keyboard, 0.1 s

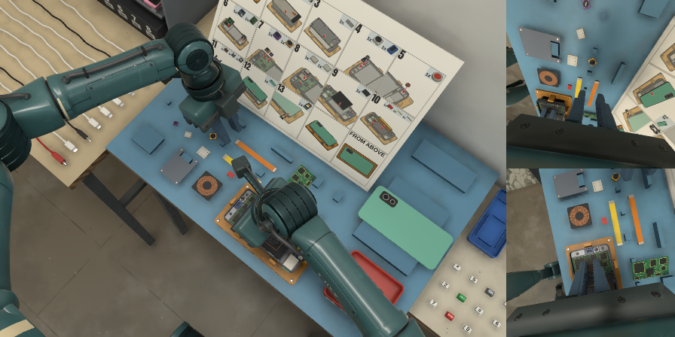R -1 823 215, -26 94 22, 63 -1 78, 11. L -38 798 366, 26 94 -22, 63 1 77, 20. Base. Camera 861, 1 94 34, 100 -1 0

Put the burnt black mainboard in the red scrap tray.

R> r5 x3 L> z10
